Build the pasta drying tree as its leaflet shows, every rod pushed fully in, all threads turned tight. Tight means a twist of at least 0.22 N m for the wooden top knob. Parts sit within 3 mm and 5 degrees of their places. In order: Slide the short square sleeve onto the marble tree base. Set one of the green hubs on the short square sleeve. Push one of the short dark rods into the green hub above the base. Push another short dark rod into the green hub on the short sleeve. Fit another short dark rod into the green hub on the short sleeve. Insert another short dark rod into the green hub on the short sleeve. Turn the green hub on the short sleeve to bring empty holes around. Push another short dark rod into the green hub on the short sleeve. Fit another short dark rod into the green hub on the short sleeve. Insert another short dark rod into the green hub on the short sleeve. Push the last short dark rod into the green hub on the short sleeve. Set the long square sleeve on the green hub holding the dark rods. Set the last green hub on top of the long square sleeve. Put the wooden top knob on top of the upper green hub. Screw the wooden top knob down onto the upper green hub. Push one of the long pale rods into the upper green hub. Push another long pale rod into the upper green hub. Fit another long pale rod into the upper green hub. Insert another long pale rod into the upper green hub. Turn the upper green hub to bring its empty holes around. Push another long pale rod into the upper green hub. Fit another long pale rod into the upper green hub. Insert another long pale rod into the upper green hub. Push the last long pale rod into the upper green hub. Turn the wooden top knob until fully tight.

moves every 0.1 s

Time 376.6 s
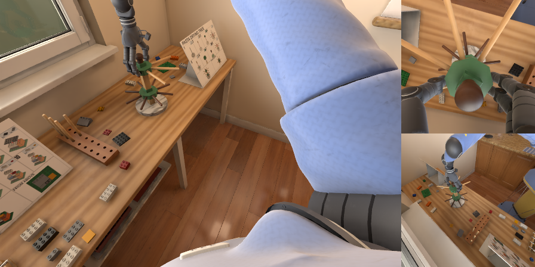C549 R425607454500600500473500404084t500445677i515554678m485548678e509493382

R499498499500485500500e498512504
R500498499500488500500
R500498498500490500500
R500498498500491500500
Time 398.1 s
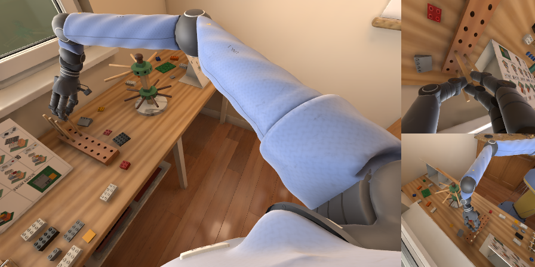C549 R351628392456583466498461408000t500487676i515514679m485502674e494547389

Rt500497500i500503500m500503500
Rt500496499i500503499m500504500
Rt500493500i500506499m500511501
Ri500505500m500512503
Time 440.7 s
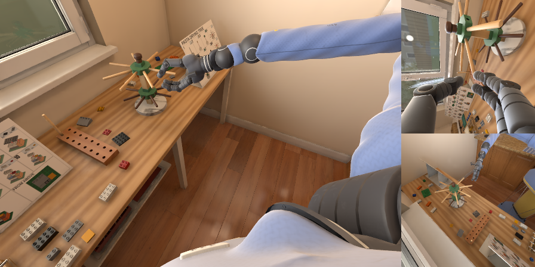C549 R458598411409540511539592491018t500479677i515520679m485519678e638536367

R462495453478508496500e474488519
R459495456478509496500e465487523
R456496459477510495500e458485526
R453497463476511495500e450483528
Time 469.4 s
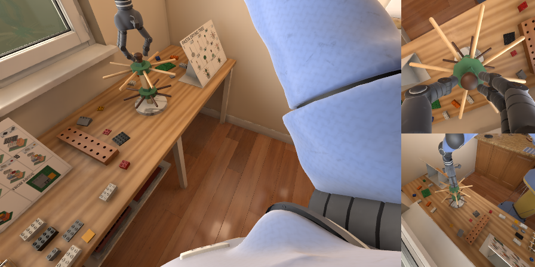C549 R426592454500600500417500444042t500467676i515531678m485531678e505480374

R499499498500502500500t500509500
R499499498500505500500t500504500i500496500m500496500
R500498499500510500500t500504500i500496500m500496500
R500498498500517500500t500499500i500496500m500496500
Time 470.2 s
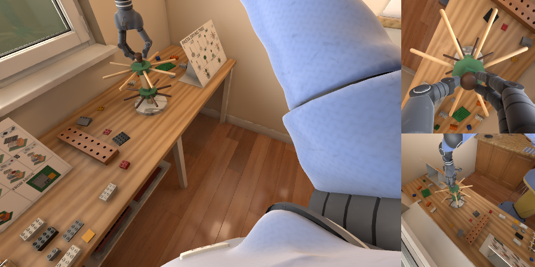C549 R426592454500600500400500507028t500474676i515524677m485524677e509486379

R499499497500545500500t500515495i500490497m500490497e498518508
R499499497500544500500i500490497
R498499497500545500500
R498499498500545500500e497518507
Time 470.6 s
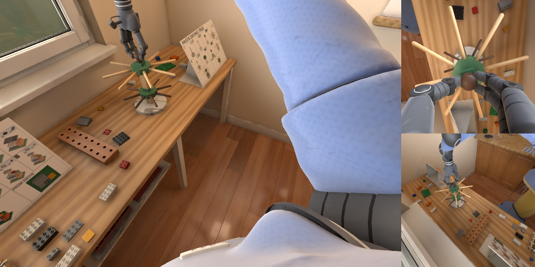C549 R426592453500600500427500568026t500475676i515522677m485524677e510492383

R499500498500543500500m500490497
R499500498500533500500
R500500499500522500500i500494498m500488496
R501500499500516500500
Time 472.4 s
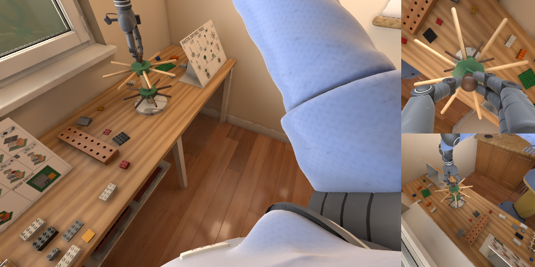C549 R425592453499600500486500599024t500477675i515519676m485526678e511495384

R500499499500510500500i500491497e494501498
R500499499500510500500
R500499498501509500500e494500499
hold
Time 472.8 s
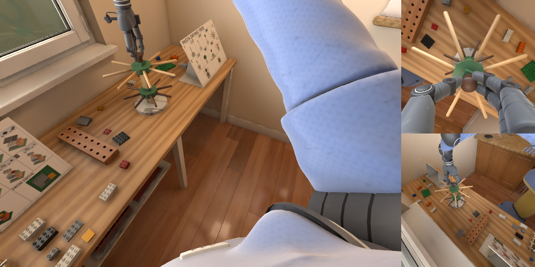C549 R425591453499600500499500600023t500477675i515518676m485526678e510493383

R501499498500502500500
Ri500494498m500477492
hold
R500498498500500500500
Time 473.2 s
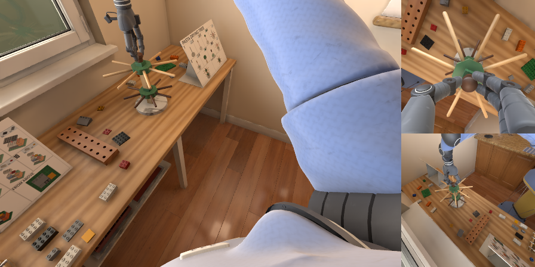C549 R425592453499600500500500600023t500477675i515518676m485526678e511493383

hold
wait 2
Rt500518493m500478492
R500499498t500509497i500497499m500489497
R500499498500499500500t500499500i500501500m500500501
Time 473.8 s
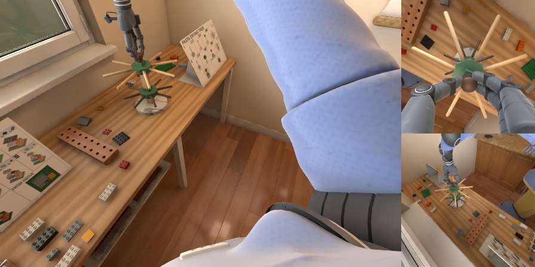C549 R425591453499600500500500600023t500477675i515518676m485527678e511493383

R500499498500497500500t500498500i500502500m500502500
R500499499500493500500t500497500i500503500m500503500
R500500499500484500500t500497500i500504500m500503499
R500499499500476500500t500494501i500510501m500505500
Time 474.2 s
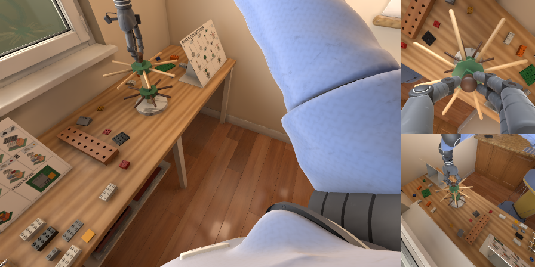C549 R425592453499600500487500599030t500473676i515521676m485530678e510492383

R500498499500468500500t500493501i500509501m500502500e491494494
R499498498500462500500t500494500i500507501
R499498498501459500500t500497500i500504501
R501498499501459500500
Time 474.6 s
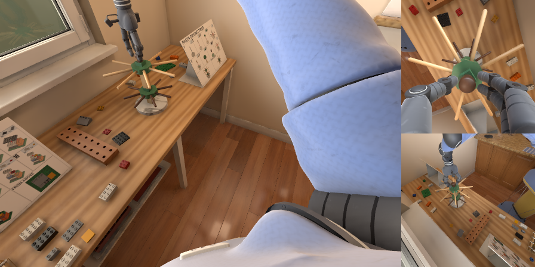C549 R425592453499600500437500577042t500466676i515530678m485532678e509487380

R501498500500459500500t500501500e489490492
R500499500500462499500i500501500
R499498498500477500500
R500498498500492500500
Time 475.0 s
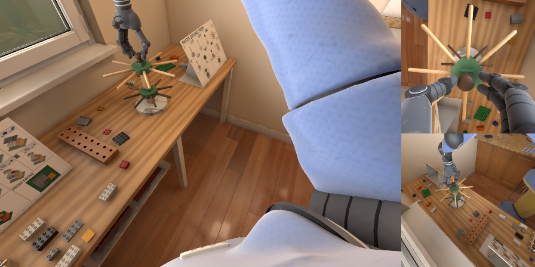C549 R425592453500600499407500536043t500467676i515531678m485532678e507483376

hold
hold
Rt500504500i500496500m500496500
Ri500495500m500495500
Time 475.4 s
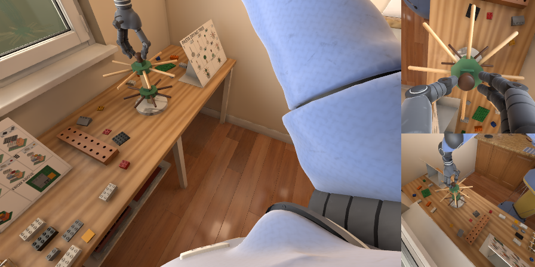C549 R425592453500600499406500535042t500467676i515531678m485532678e506483376

Rt500499500m500495500
Ri500495500m500495500
Rt500499500i500495500m500495500
Ri500495500m500495500
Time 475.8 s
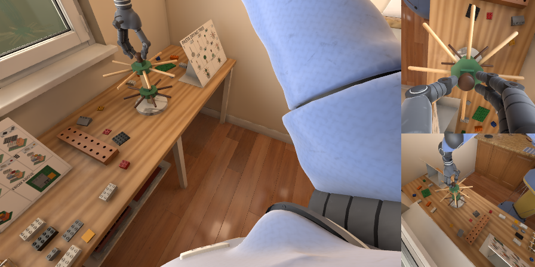C549 R425592453500600499406500535036t500467677i515525678m485526678e506483376

Ri500495500m500495500
Ri500495500m500495500
Ri500495500m500495500
Ri500495500m500499500
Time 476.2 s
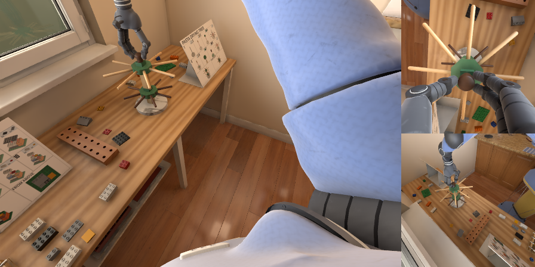C549 R425592453500600499406500535031t500467677i515519678m485520679e506483376

Ri500495500
Ri500495500
Rt500504499i500498499m500496499
Rt500513496i500492496m500489496
Rt500517495i500489495m500486495
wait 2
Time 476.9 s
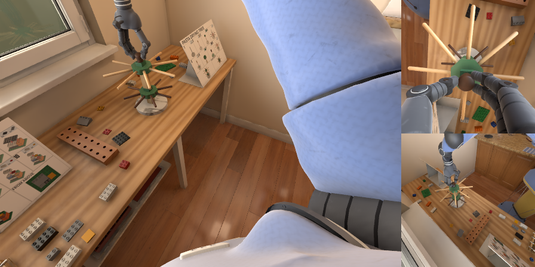C549 R425592453500600499406500535025t500469676i515515677m485519678e507483376

Rm500487495
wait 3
R500498499500501500500e497509504
R500498499500505500500e498513506
R500498499500508500500e498513506
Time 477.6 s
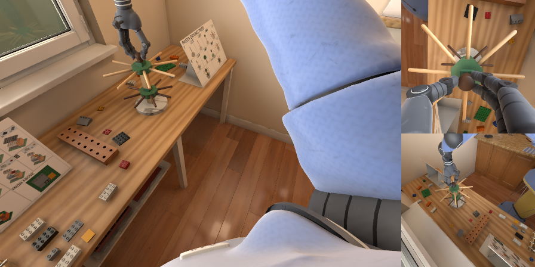C549 R425592453500600499408500540025t500469676i515514677m485519678e507484378

R499498498501509500500t500517495i500488496m500485495
R499498498501509500500t500519494i500487495m500483494
R500499498500509500500t500521493i500486494m500481493
R500499499500509500500
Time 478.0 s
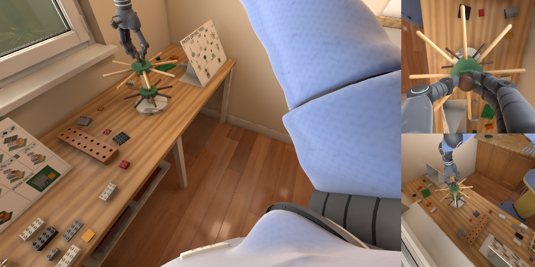C549 R425592453499600500413500550024t500470676i515513677m485519678e508486379

hold
R500499499500502500500
hold
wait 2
R500499498500502500500
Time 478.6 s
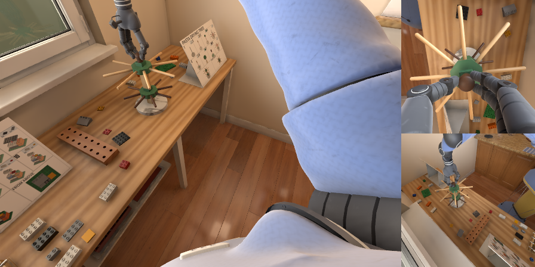C549 R425592453499600500416500554024t500470676i515513677m485519678e508487379

R500499498500505500500
R500499499500508500500
R500499499500510500500
R500499499500510500500
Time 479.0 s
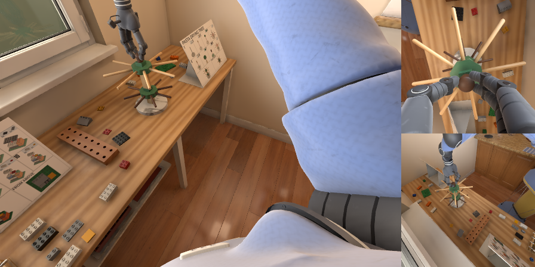C549 R425592453499600500422500563023t500470676i515511676m485520678e509488380

R501499499500510500500i500490496m500479492
R501499499500510500500
hold
Ri500493497m500478491
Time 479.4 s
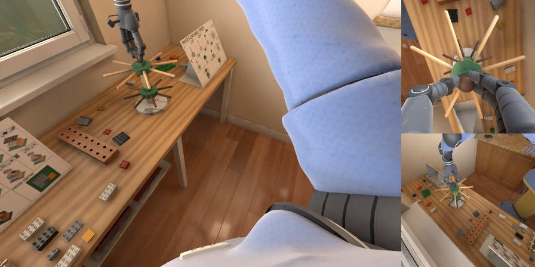C549 R425592453499600500428500570022t500471676i515509676m485521679e509489381

hold
hold
R500498498500500500500
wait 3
R500498498500500500500
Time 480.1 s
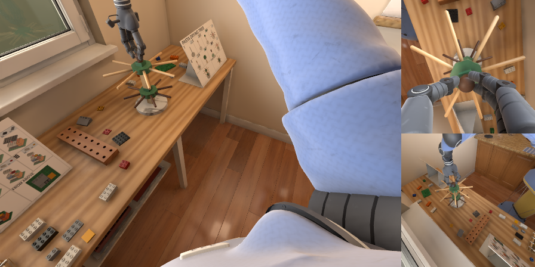C549 R425591453499600500428500569022t500471676i515510676m485521679e509489380

hold
Ri500494497m500477490
hold
R500498498500500500500
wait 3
Rt500516494i500495498m500481492
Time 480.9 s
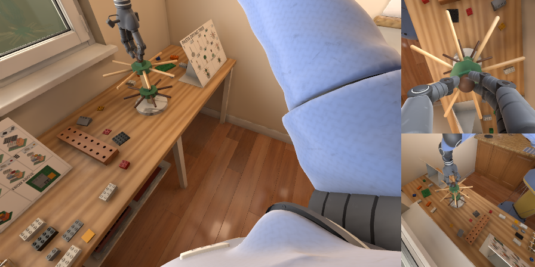C549 R425591453499600500427499569022t500471676i515510676m485521679e510489380

R500498499500502500500t500506498i500498499m500492497
R501498499500503499500t500499500i500501500m500501500
Rt500498500i500502500m500502500
Rt500497500i500503500m500502500
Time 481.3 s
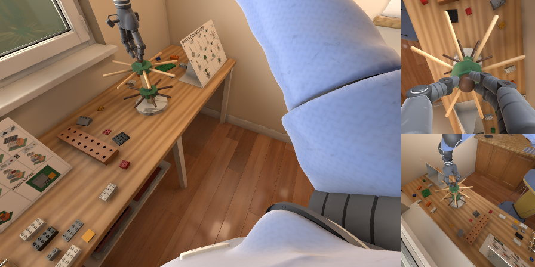C549 R425591453500600499429500570026t500469676i515511676m485524679e509489380

Rt500496500i500504500m500503500
Rt500489500i500517501m500514499
Rt500486500i500530501m500517499
Rt500491501i500529501
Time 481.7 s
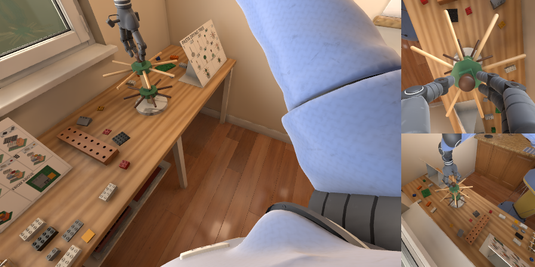C549 R425591453500600499429500570055t500457676i515532677m485537678e509489380

Rt500498501i500515501m500507500
Rt500502500m500502500
Ri500499500
R500497499t500501500
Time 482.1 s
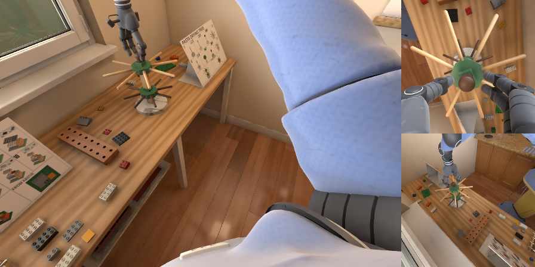C549 R425591453500600499429500570061t500458676i515541678m485541678e509489380

R500491499i500499500
R499484498
R499472497
R500463497
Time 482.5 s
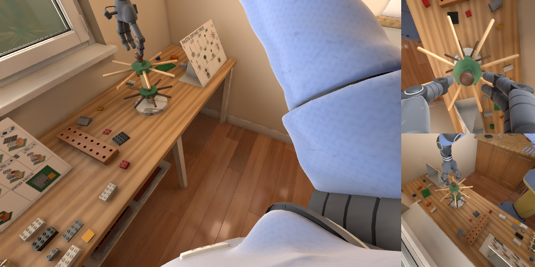C549 R425582453499600500429500570060t500458677i515541678m485541678e508486378

R500460498e485484486
R499463498e482481482
R499470498e483486484
R499477499
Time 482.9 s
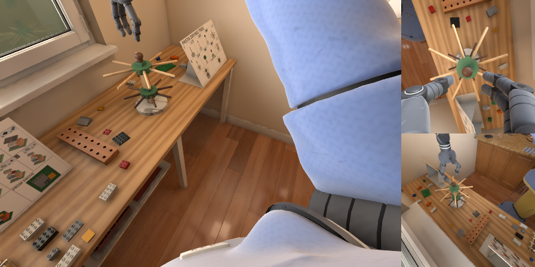C549 R425568453499600500429500570060t500458677i515541678m485541678e504477372

R500486499
R500492499
R500496498
hold
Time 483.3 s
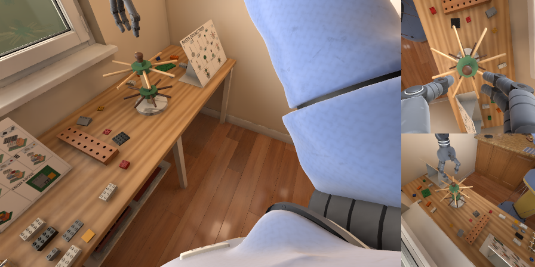C549 R425565453500600499429500570060t500458677i515541678m485541678e502475370

hold
hold
hold
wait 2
R500491498t500508500i500493500m500492500
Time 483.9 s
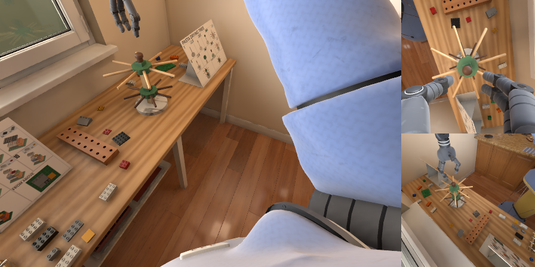C549 R425565453500600499429500570060t500458677i515541678m485540678e502475370

R499485496t500512500i500488500m500488500
R496493488501497500500t500512500i500488500m500488500
R494509480501494500500t500513500i500488500m500488500
R491524471500491500500t500502500i500499500m500498500
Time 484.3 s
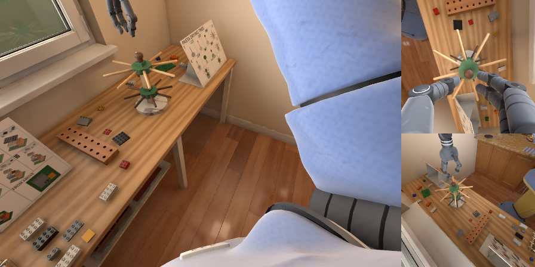C549 R423566448500600500425500566031t500473677i515527678m485526678e505473370

R488535465500488500500t500509497i500493498m500493498e513505509
R487540462500487500500t500504500i500495500m500495500
R486539460500487500500i500496500
R487537463499488500500i500497501
